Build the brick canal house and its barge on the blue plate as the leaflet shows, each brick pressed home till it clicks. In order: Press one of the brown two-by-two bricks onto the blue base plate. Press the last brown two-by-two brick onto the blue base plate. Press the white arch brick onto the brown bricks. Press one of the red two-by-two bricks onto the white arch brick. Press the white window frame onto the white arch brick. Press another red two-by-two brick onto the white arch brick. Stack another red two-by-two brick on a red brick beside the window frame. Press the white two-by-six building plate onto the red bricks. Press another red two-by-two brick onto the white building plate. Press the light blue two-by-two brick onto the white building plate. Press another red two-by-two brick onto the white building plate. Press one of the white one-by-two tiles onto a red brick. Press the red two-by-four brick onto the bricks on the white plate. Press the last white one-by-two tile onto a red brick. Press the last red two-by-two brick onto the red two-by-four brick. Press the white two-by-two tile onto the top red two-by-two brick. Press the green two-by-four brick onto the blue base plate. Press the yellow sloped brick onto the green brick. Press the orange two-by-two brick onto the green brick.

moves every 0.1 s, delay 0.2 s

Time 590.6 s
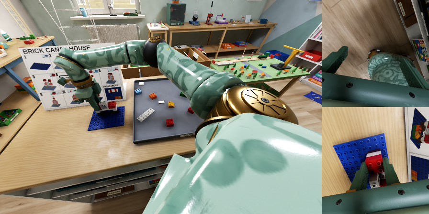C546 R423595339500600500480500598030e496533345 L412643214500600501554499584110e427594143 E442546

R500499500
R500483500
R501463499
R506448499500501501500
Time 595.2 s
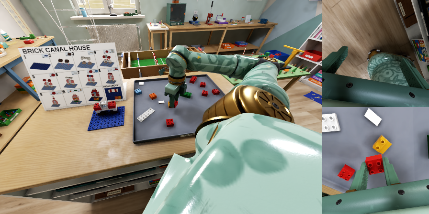C546 R509593346501600500547499588030e578541343 L412643214500600501554500584110e427594143 E442546

R440487500500481501500
R440488499500481501500e442476517
R439488498500481501500
R439489498500481502500
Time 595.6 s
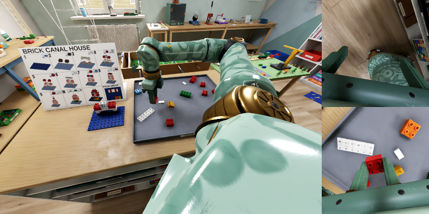C546 R484588345502600500521500598030e553531354 L412643214500600501554500584110e426594143 E442546

R439491497500481502500
R440494496500482501500
R442498495500484501500
R453506496501489501500
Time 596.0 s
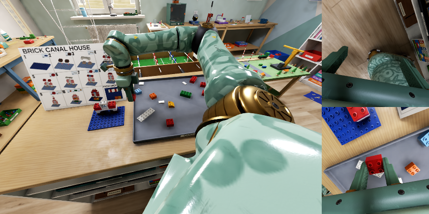C546 R461584344501600500497500600030e533525355 L412643214500600501554500584110e426594143 E442546

R468512498501494501500
R483513499
R493511500
R499506501500500501500
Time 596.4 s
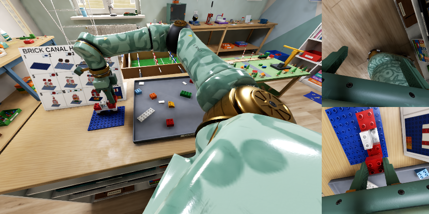C546 R441587342501600500480500598030e512525351 L412643214500600501554500584110e427594143 E442546

hold
hold
R500501501500500500500
R499500501
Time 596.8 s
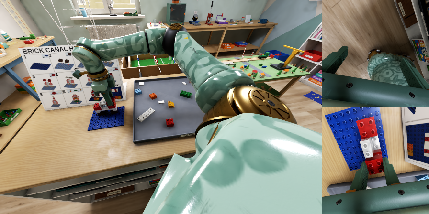C546 R440589342500600500480500598030e512526352 L412643214500600501554499584110e426594143 E442546

R498501500
R498501500
hold
R500502501
R501504501
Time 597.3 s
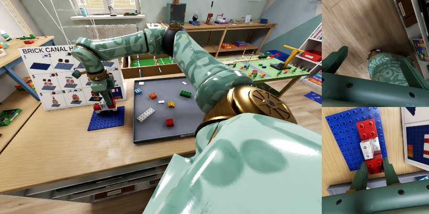C546 R439589342500600500480500598030e511526351 L412643214500600501554499584110e426594143 E442546

R501506500
R501508500
R501508500
R501508500
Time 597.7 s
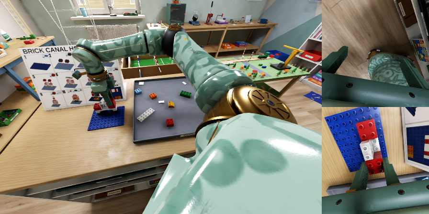C546 R439590342500600500480500598030e511527351 L412643214500600501554499584110e426594143 E442546

R501507501
R501505501
R501503500
R501502500
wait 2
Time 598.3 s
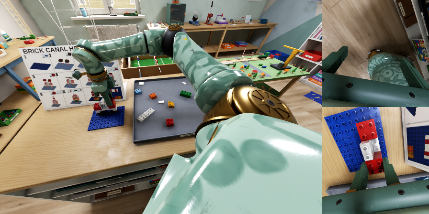C546 R439590342500600500480500598030e511527351 L412643214500600501554499584110e426594143 E442546

R501502500500500500513
R501499500
R502485500
R507470501
R529476507500502500500
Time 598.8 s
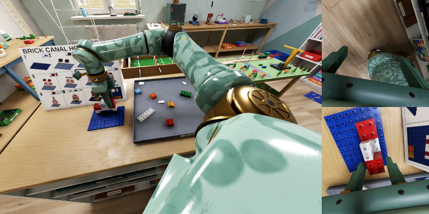C546 R439589342500600500480500598043e512525351 L412643214500600501554500584110e427594143 E442546

R551490514500504500506
R563500518499506500500
R565502518499508500500
R564503517500509499500
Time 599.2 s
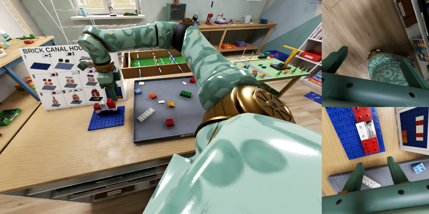C546 R453581346499600501484499599049e530524355 L412643214500600501554499584110e427594143 E442546

R565505516500509499500
R565506516499508499500
R565506517499508499500
R564506517500509499500
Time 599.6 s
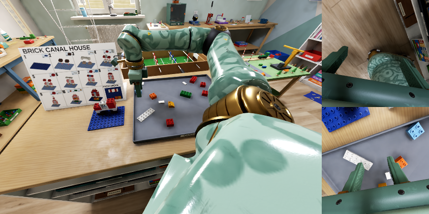C546 R480583354499600500496500600049e557531353 L412643214500600501554499584110e427594143 E442546

R564507517500509499500
R564507517500509499500
R565508518500509499500e541528468
R565508517500509498500
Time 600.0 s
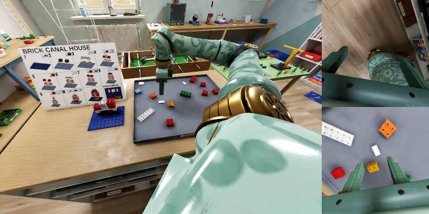C546 R507585361499600500508500600049e580543342 L412643214500600501554499584110e426594143 E442546

R564509517500509499500
R564510517500509499500
R565511518500509499500
R564512518500508498500
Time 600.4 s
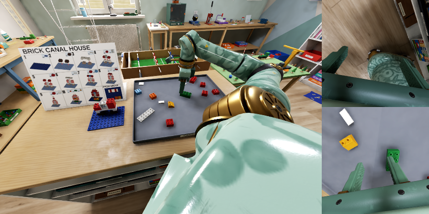C546 R533589369499600500521500598049e595550327 L412643214500600501554499584110e427594143 E442546

R562515517500508499500
R552518514501506499500
R538519510
R521512506
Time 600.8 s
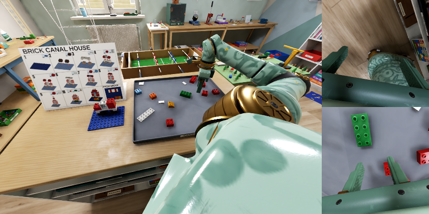C546 R559594376499600499533501595049e602551317 L412643214500600501554499584110e427594143 E442546

hold
R502500500
R501500500
R500502500
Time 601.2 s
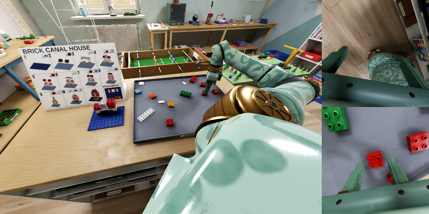C546 R566598378500600500534500594049e603551315 L412643214500600501554499584110e427594143 E442546

R500509500e499509500
R500515500500501500500
R500513500
R500506500500500500470
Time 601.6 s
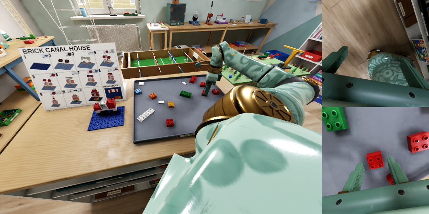C546 R566601378500600500534500594049e602554315 L412643214500600501554500584110e427594143 E442546

hold
R500500500
hold
hold
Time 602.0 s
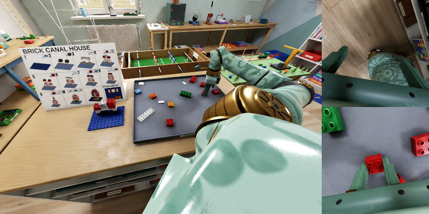C546 R566604378500600500534500594030e602554315 L412643214500600501554500584110e426594143 E442546

hold
R491489497
R479479494500499500500
R462476489500497500500
R449480486499496500500e489494521
R442483485499494500500e482496527
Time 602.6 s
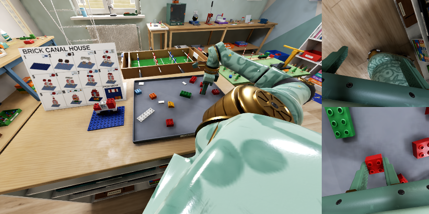C546 R558597376500600501532499595030e601552318 L412643214500600501554500584110e426594143 E442546

R440485485500493500500e479496529
R439485484500492501500e474493532
R440486483500492501500e470490533
R440488483500492501500
